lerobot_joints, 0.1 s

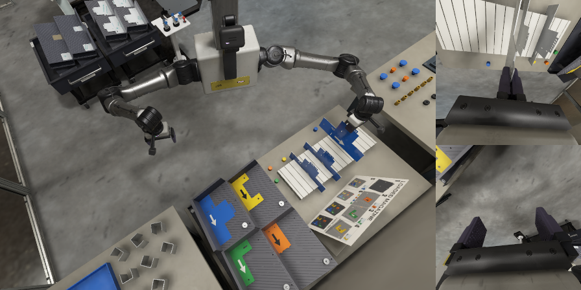R joints 113 68 -86 113 108 -109 49, 419 -361 451, 0 0 -100, 0 -100 0, 94. L joints 51 75 -34 97 88 -103 41, 462 518 320, 7 -12 -99, 40 -91 14, 1. Torso joints 264. Base. Camera 962 -119 1385, -45 0 -89, 15 98 -8
{"right_j1.pos": 112.7, "right_j2.pos": 67.9, "right_j3.pos": -86.5, "right_j4.pos": 113.2, "right_j5.pos": 108.2, "right_j6.pos": -108.9, "right_j7.pos": 48.7, "right_grip.pos": 100, "left_j1.pos": 51.0, "left_j2.pos": 75.4, "left_j3.pos": -34.2, "left_j4.pos": 96.8, "left_j5.pos": 88.0, "left_j6.pos": -102.6, "left_j7.pos": 40.9, "left_grip.pos": 1, "t1.pos": 264.3, "forward.pos": 0.0, "left.pos": 0.0, "turn_left.pos": 0.0}

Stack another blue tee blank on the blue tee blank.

{"right_j1.pos": 112.8, "right_j2.pos": 67.8, "right_j3.pos": -86.4, "right_j4.pos": 113.1, "right_j5.pos": 108.4, "right_j6.pos": -109.0, "right_j7.pos": 48.7, "right_grip.pos": 100, "left_j1.pos": 52.2, "left_j2.pos": 70.6, "left_j3.pos": -34.3, "left_j4.pos": 100.9, "left_j5.pos": 88.1, "left_j6.pos": -101.2, "left_j7.pos": 48.0, "left_grip.pos": 0, "t1.pos": 262.9, "forward.pos": 0.0, "left.pos": 0.0, "turn_left.pos": 0.0}
